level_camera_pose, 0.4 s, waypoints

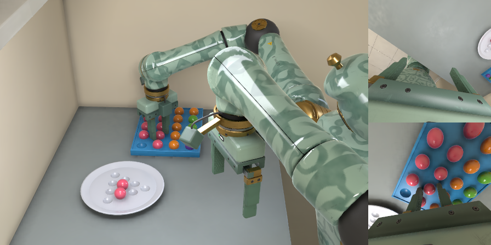R -83 782 1186, 1 100 0, 76 -1 66, 36. L 74 531 637, 0 100 0, -36 0 93, 110. Base. Camera 813, -1 53 85, 100 1 0
R479695546501600500576499566036 L518633409500600500464500593110 B500500500

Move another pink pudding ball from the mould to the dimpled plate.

R479696546501600500576499566029 L519633409
